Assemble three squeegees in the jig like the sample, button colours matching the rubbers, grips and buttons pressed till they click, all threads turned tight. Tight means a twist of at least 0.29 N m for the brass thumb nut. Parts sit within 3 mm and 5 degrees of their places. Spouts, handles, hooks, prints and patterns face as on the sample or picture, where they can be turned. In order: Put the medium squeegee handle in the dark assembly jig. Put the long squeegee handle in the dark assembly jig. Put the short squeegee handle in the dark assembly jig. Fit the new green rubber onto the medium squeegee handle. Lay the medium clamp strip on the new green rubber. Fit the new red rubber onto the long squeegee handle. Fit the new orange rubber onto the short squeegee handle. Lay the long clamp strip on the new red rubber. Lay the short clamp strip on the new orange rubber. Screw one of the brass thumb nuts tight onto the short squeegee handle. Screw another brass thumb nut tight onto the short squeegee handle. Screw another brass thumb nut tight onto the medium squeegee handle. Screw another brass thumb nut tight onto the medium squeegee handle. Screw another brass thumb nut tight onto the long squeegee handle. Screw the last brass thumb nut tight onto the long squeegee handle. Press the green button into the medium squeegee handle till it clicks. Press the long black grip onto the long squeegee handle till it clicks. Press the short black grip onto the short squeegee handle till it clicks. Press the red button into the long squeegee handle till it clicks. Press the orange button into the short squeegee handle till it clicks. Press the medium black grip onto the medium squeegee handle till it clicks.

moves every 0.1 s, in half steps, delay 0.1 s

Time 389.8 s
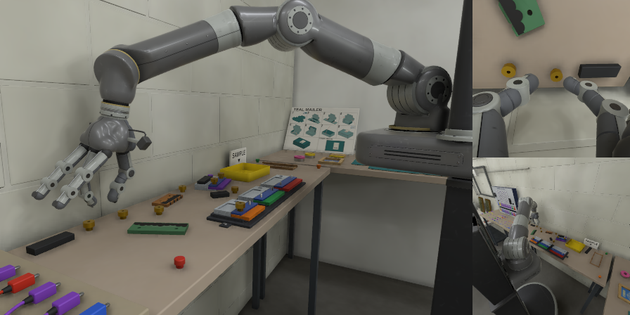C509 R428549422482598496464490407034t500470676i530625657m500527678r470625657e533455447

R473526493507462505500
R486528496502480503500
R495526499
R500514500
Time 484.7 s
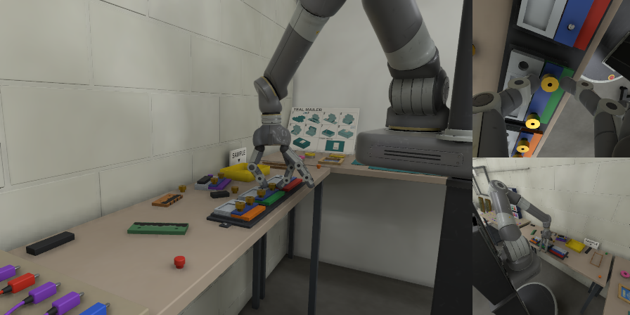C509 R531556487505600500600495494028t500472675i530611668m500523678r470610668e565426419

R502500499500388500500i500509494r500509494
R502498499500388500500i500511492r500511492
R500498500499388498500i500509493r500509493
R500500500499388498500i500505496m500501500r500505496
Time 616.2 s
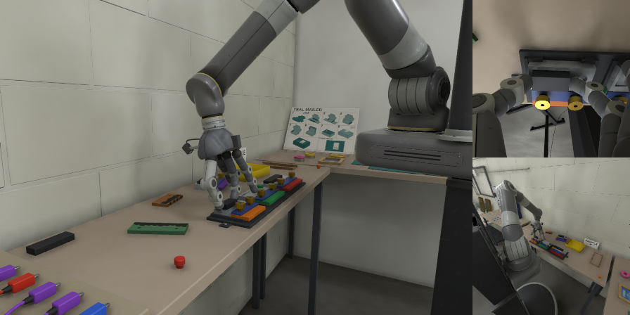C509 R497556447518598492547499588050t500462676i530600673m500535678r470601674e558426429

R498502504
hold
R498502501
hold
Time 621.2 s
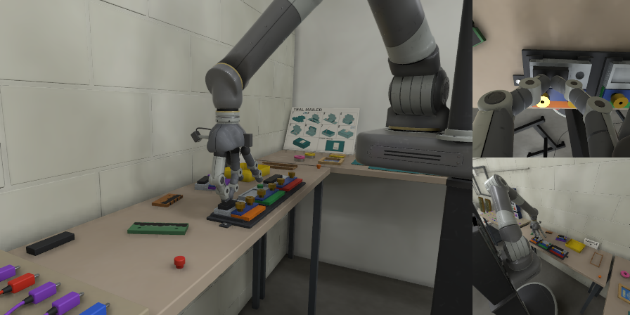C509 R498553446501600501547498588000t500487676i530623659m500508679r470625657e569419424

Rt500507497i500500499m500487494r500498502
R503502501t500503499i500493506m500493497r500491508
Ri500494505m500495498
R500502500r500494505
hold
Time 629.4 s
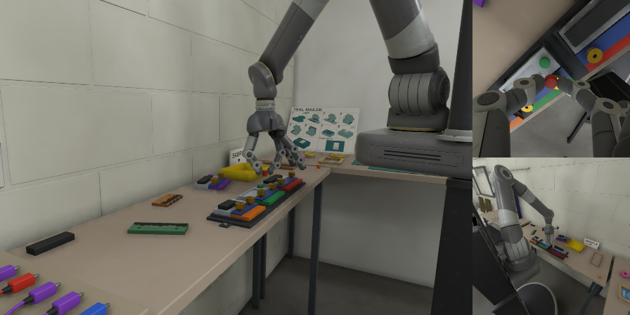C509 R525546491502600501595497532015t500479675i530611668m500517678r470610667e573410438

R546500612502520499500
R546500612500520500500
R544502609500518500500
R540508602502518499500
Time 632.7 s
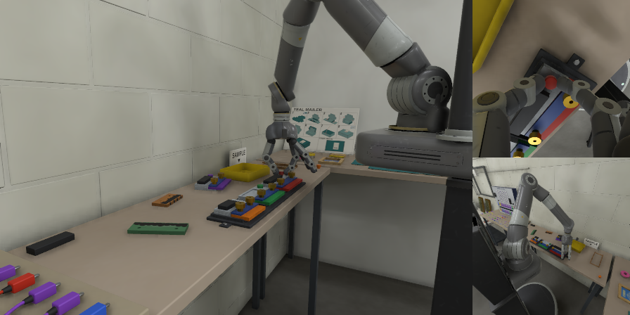C509 R544556536503600500600497505015t500479675i530611668m500517678r470610667e555418467

Rt500501500m500498500
Rt500499500m500499500
Rt500498500m500501500
Rt500497500m500503500
Rt500497500m500504500
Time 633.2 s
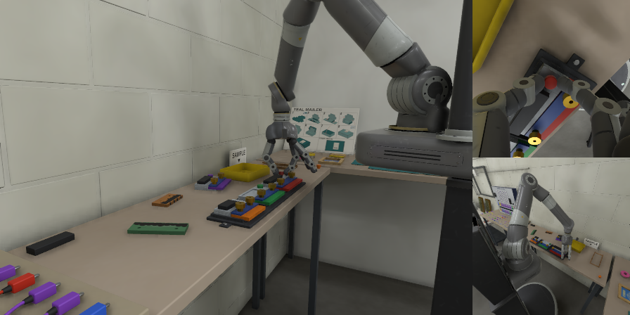C509 R544556536503600500600497505016t500478676i530611668m500518678r470610667e555418467

hold
Rt500498500
hold
R500496500
R500488500t500499500
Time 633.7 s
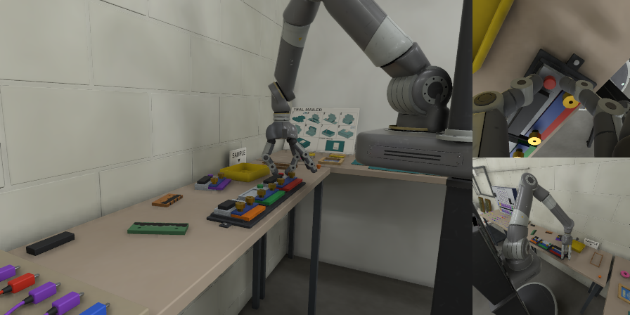C509 R544556536503600500600497505023t500476675i530611668m500522678r470610667e555418467

R502482499i500506496m500501500r500506496
R503482501501500502500i500510493r500509494
R503486501i500511492m500501500r500509493
Ri500508494m500501500r500508494
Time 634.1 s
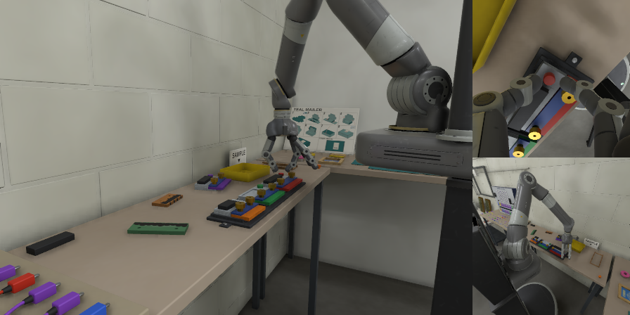C509 R544554536503600500600497505024t500475675i530614666m500522678r470613665e557416466

Ri500505496r500506495
hold
Ri500501499
R499500498t500504500m500495500r500501499
R497502495
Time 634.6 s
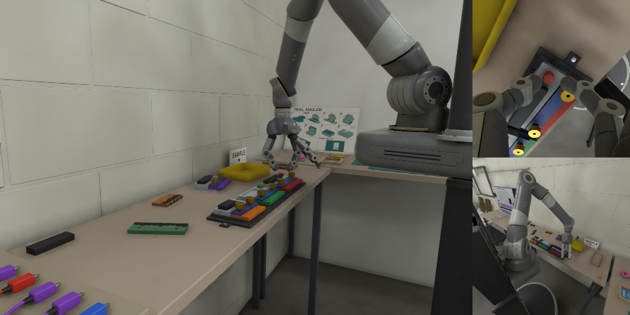C509 R544552536503600501600497505025t500475675i530624657m500523678r470624657e558416466

R498502492m500495500
R500502496t500504501m500495500
Rt500504501m500495500
R501502502t500504500m500495500
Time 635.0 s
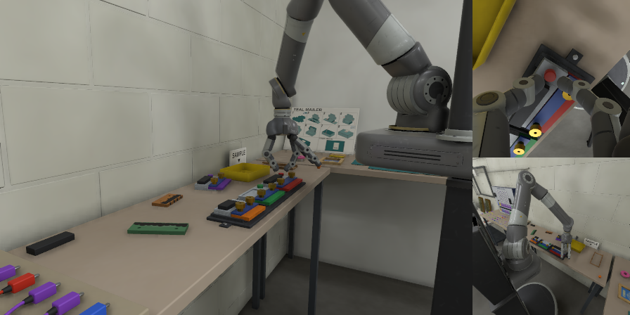C509 R544553535503600501600497505016t500479676i530623659m500518678r470624657e558416465

R500506500t500506500m500494500
R500514500t500506500m500494500
R500518500t500505500m500494500
R500520500t500506500
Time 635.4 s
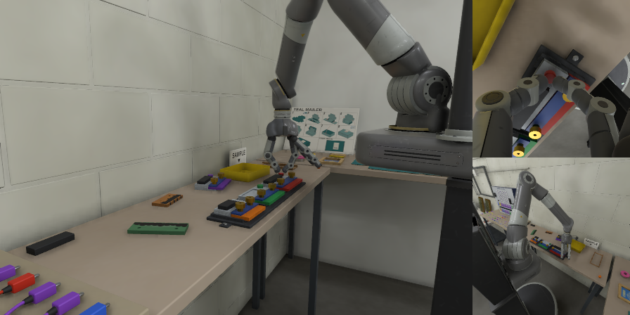C509 R544554535503600501600497505003t500484676i530623659m500511678r470624657e557416466

R499524498t500506500
R497530499498500501500t500511495i500500499m500484493r500497503
R500534500t500521489i500497503m500468483r500494505
R500534500t500529484i500493506m500456473r500493506
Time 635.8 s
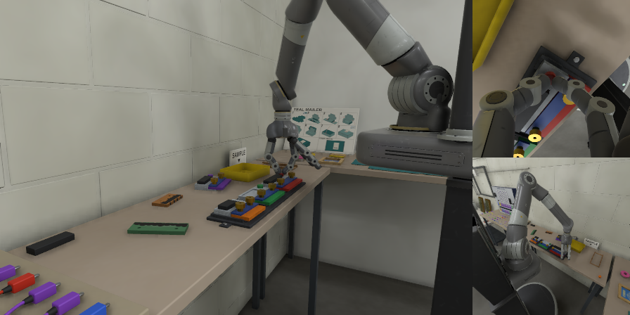C509 R544555536502600501600498505001t500487676i530622659m500511678r470624657e556417467

Ri500492506m500457474r500492506
Rt500528485i500492506r500492506
Ri500493505r500492506
R499526498t500524487i500498502m500462478r500496503
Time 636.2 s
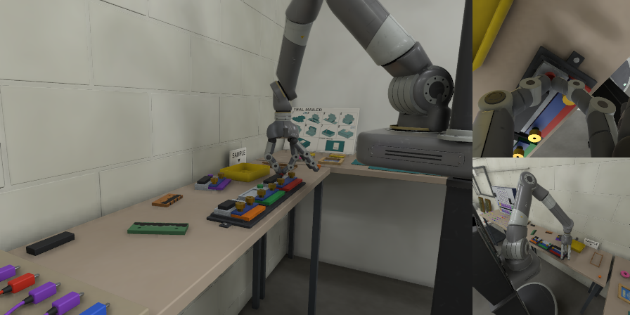C509 R544555536502600500600498505000t500487675i530613667m500510676r470615665e556417467

R499514498t500507495i500505496m500483491r500504497
R499496498t500490501i500512490m500507500r500512491
R497476499t500484502m500516502r500513490
R504462507t500483502i500511491m500520503
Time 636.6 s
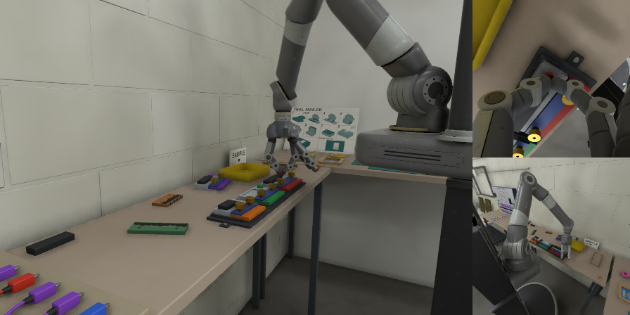C509 R544555535502600500600498505000t500488674i530613667m500508675r470616664e557417467

R514468517500502500500t500489501m500513502
R526484538500506500500t500495500i500508493m500504500
R542492561500510500500t500499500i500503497
R557496580500512500500
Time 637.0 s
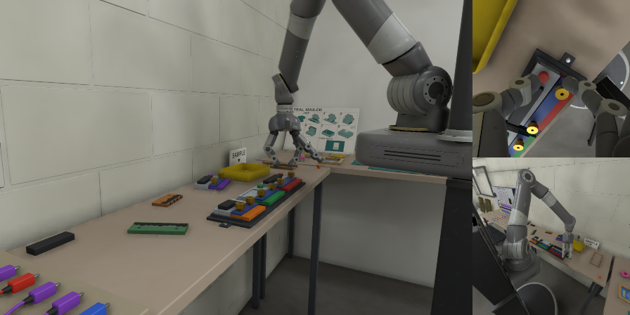C509 R547549540502600500600498503030t500473676i530623658m500526678r470624657e560414468

R568498590500514500500
R571500595500514500500
R572500597502514499500
R572500597502516499500
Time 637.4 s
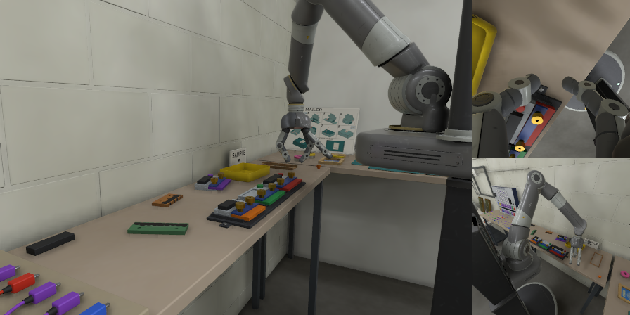C509 R561548559502600500600498493030t500472676i530624657m500525678r470625657e559416483

R572498597500516500500
R572500597500514500500
R572500597502514499500
R568502595502514499500
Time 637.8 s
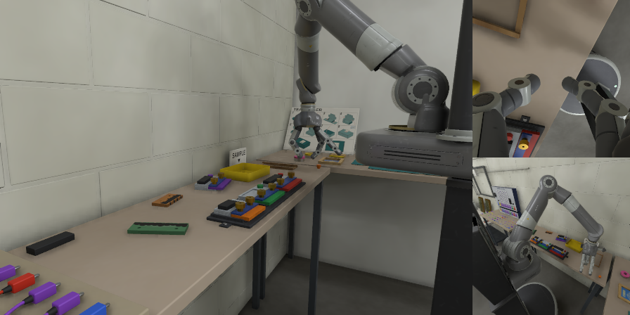C509 R577548581502600499598498481030t500472676i530624657m500525678r470625657e560422502

R566504591502514499500
R559512579502512499500
R546524559502510499500e509540555
R527530535e501536538
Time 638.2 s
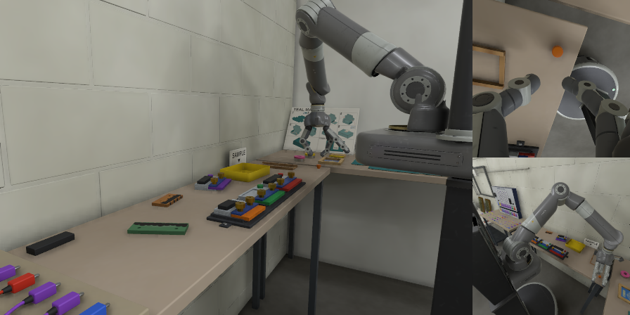C509 R592549600503600499596497471030t500472676i530624657m500525678r470625657e564431520

R510530513
R501520502
R499508498
hold
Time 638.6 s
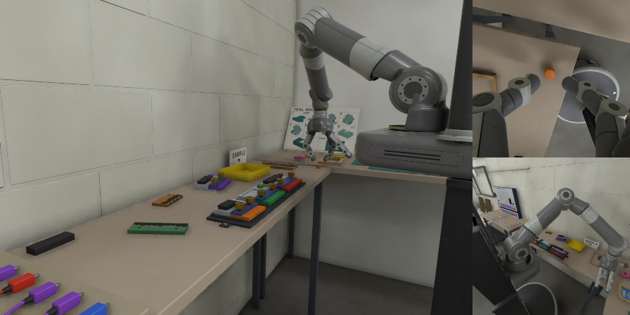C509 R596555605503600499595497469030t500472676i530624657m500525678r470625657e565436526

hold
hold
R500512500500502500500
R499526498
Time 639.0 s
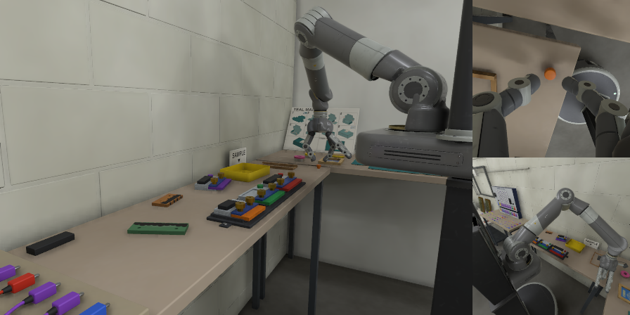C509 R596556605503600499595497469030t500472676i530624657m500525678r470625657e564436525

R499532498
R499528498
R500516500
hold
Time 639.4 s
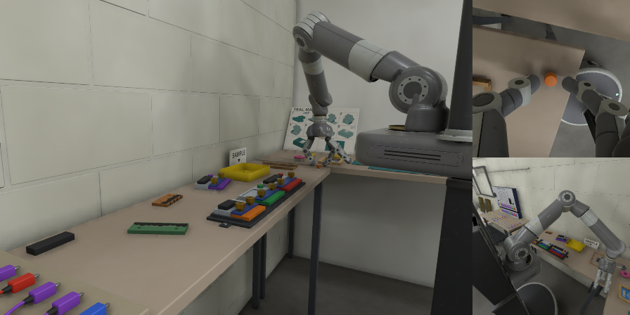C509 R595561605503600499595497468030t500472676i530624657m500525678r470625657e564439527

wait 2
Rt500508500m500493500
Rt500501500m500498500
Rt500503499i500495504m500496499r500497502
Rt500505500i500501500m500496500r500500499
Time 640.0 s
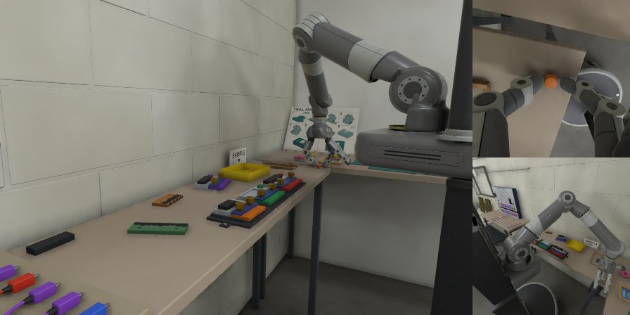C509 R595562605503600499595497469024t500475676i530624657m500522678r470625657e564440528

Rt500504500r500501499
Rt500504501m500497501
Rt500500501m500499500
Rt500502499i500497503m500496499r500496504
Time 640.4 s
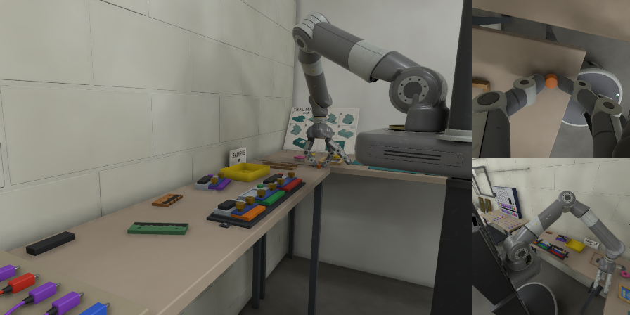C509 R595562605503600499595497468016t500479676i530624657m500519678r470625657e564440528

Ri500493506r500493506
Rt500504499i500493506m500495499
R500494500i500494505
R500480500i500494504r500495503
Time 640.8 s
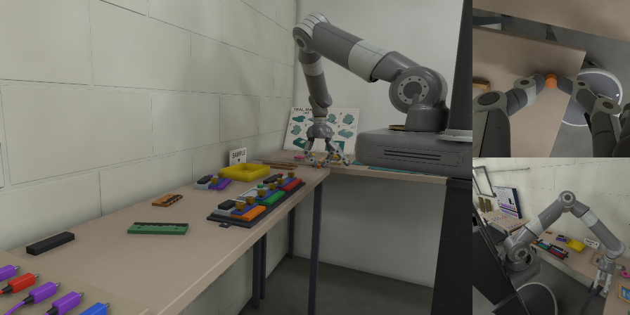C509 R595562605503600499595497469014t500480676i530618662m500518678r470619662e564440528

R496460493r500495504
R490440483i500496502r500494504
R476436463500498500500i500497502
R460450435500494500500
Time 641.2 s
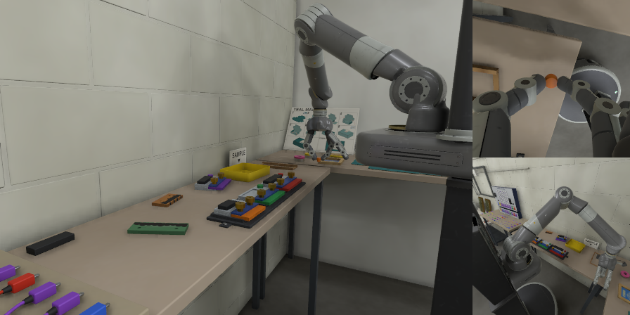C509 R594552602503600500595497469014t500480676i530612666m500518678r470612667e564434523

R448470413500492500500
R438486400498494501500
R436496396497494499500
R434502393499492498500
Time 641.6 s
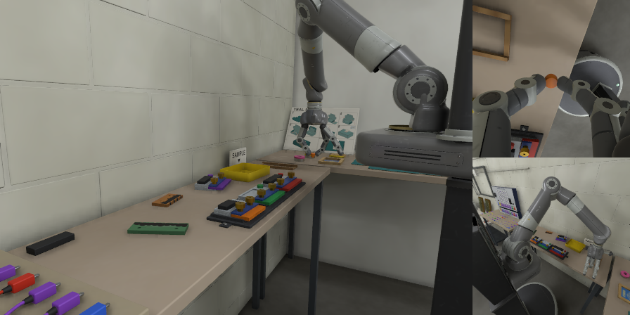C509 R583546585502600500596498473014t500480676i530611668m500518678r470611667e561423505

R434502393499492498500
R436502392497492499500
R435500394497492499500
R435500394498492501500
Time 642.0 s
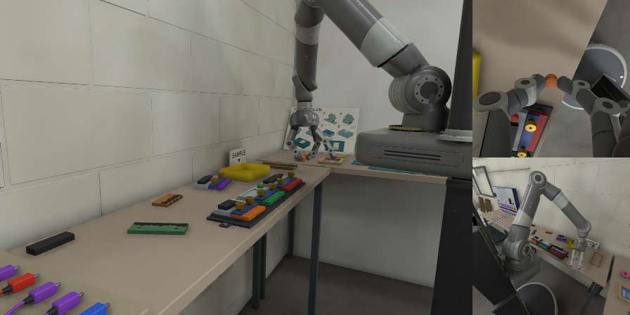C509 R567546559503600500598497479014t500480676i530611668m500518678r470611667e559416484

R435500394498492501500
R434502393498492501500e508492410
R435502394499492498500e511496411
R437500393499492498500e517496417
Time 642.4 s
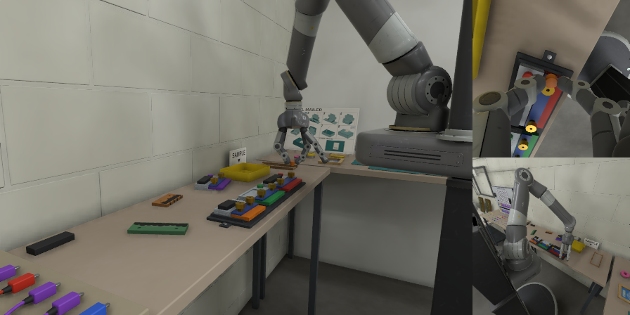C509 R552546535503600500599497485014t500480676i530611668m500518678r470611667e561413464

R435500394498492501500e520498422
R435502394498492501500
R434502393498492501500
R434500393498492501500
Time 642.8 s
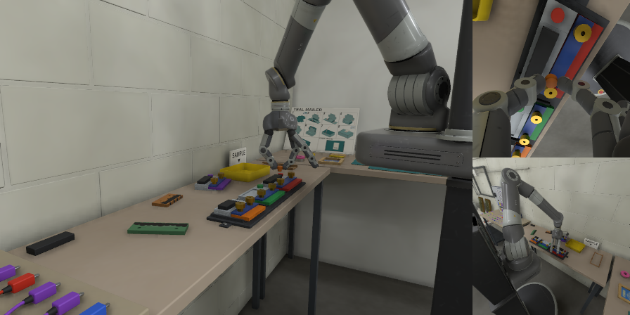C509 R539547514503600501599497490014t500480676i530611668m500518678r470611667e565413445

R437500393498492501500
R435500394498492501500
R435500394498492501500
R435500394498492501500
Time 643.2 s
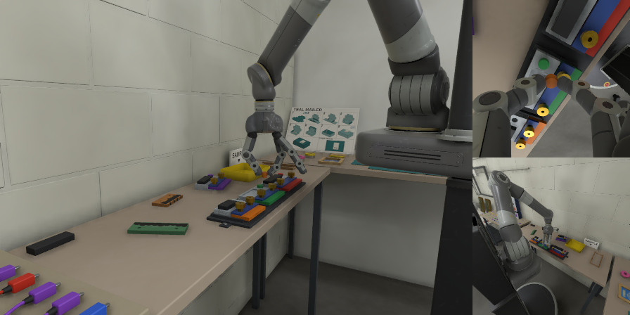C509 R523547488503600501600497497014t500480676i530611668m500518678r470611667e570415430

R436502396498492501500
R437506398498492501500
R447512411498494501500
R458522432498496501500
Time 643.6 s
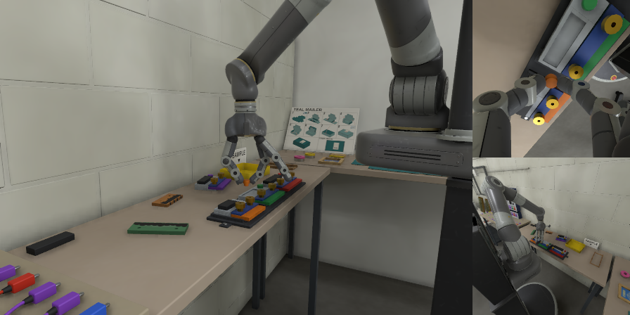C509 R510547467503600501600497502014t500480676i530611668m500518678r470611667e572421418

R474530459
R489530485498498501500
R499522498
hold
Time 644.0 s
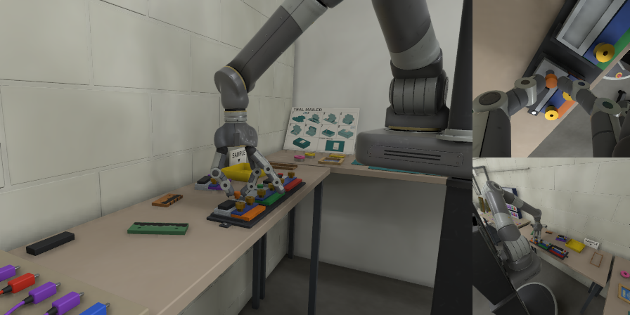C509 R504554457503600500600497505014t500480676i530611668m500518678r470611667e570427413

hold
hold
R499500503
R499502503
